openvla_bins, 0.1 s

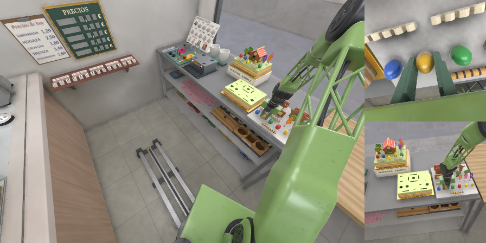R 590 -29 980, 0 61 79, 58 64 -50, 28. Camera 760, 0 -62 -79

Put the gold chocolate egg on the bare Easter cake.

128 124 123 128 128 128 65
